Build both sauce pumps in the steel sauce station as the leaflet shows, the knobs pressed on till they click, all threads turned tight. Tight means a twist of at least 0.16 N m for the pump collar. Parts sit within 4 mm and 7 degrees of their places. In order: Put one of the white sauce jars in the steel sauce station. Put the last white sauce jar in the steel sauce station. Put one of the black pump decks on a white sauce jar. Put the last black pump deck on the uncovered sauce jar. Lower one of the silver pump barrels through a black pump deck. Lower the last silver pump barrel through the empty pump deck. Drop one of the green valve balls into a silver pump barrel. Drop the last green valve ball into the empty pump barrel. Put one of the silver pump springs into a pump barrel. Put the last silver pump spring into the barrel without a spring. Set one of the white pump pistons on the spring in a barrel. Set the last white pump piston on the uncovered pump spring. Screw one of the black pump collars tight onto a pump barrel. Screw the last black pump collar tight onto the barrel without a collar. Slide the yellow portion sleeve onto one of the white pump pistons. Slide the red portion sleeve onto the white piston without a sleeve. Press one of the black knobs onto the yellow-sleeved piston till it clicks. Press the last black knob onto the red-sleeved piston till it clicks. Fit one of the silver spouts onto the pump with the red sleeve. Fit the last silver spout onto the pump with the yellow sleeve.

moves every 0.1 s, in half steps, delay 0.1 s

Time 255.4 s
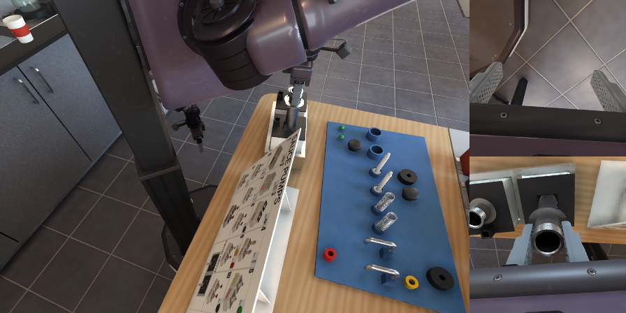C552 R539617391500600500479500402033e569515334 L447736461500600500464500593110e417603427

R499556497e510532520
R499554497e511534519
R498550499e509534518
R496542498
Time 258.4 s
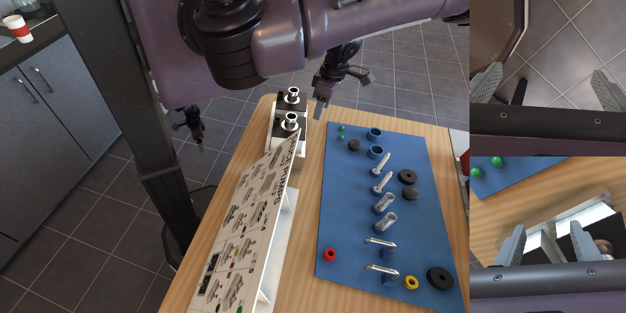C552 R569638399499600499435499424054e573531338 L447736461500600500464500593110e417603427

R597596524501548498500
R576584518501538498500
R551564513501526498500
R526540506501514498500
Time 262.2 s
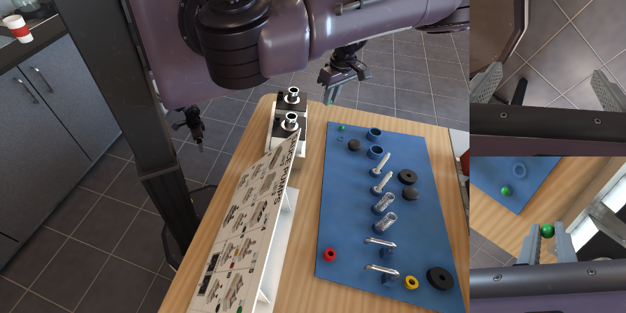C552 R570633413500600500412501453017e573533346 L447736461500600500464500593110e417603427

R398456538
R414474533
R434488522e487488538
R456496513e486478531
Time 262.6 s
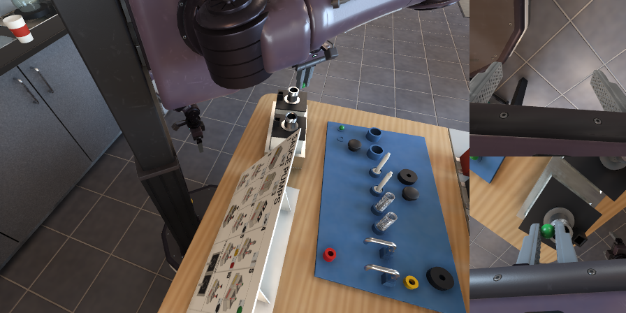C552 R547625422500600500412500453017e569528357 L447736461500600500464500593110e417603428

R477498507e489482519
Re497496505
hold
R499500497
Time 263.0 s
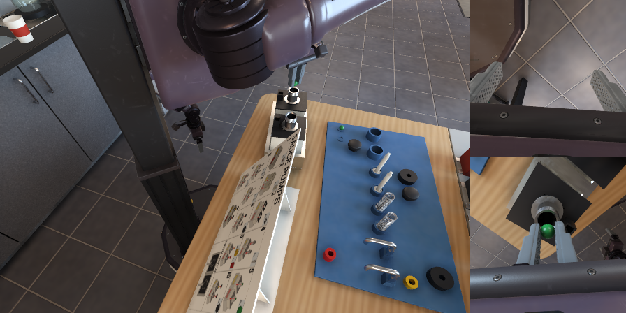C552 R545624423500600500412500453017e567525359 L447736461500600500464500593110e417603428

hold
R499504497
R499514497
R500520496
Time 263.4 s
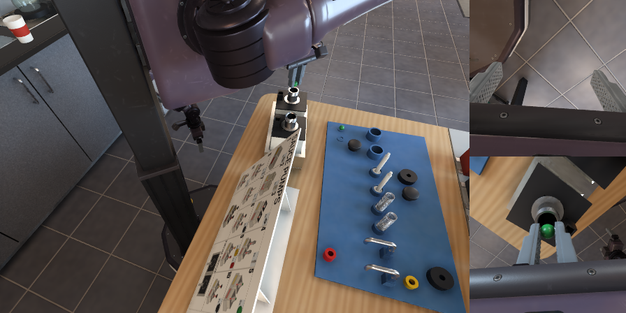C552 R545626423500600500412500453017e568527359 L447736461500600500464500593110e417603428

R502518496
R501512498
hold
hold
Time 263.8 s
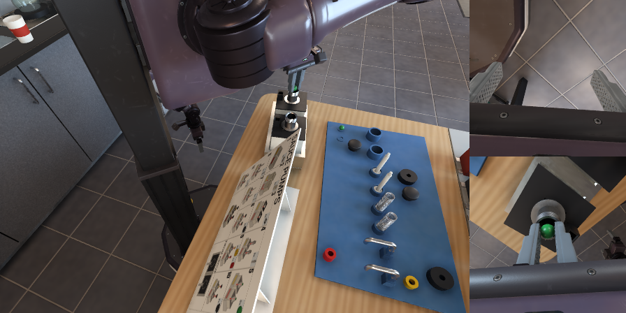C552 R545629423500600500412500453017e568528360 L447736461500600500464500593110e417603428

hold
hold
hold
R500500496
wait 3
R499498497500500500523
hold
hold
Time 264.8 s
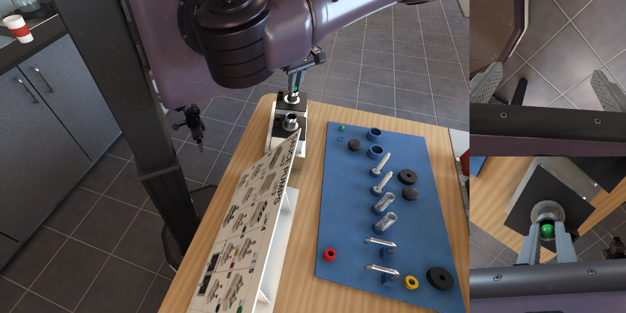C552 R545629422500600500412500453017e568528360 L447736461500600500464500593110e417603428

hold
hold
hold
R499500497
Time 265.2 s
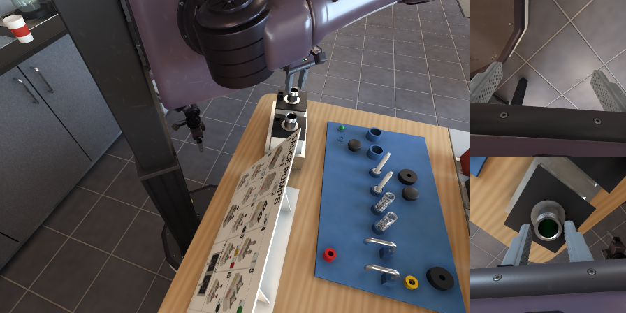C552 R545629422500600500412500453040e568528360 L447736461500600500464500593110e417603428

hold
R499496497
R499488497
R502482496
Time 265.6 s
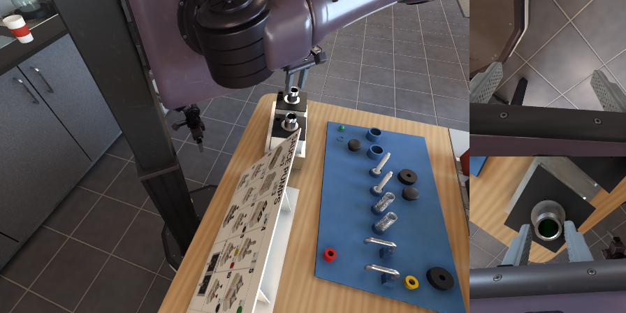C552 R545628422500600500412500453040e568528359 L447736461500600500464500593110e417603428

R509478495
R528482493
R553492492
R578508488e506496478
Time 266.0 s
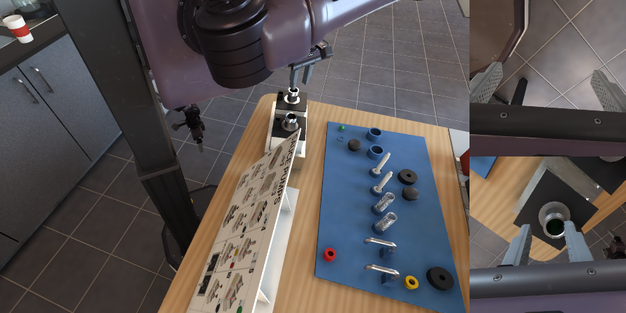C552 R552625422500600500412500453040e569526356 L447736461500600500464500593110e417603428

R600524485e507504481
R612544482e509522486
R617568482e507538499
R611586484
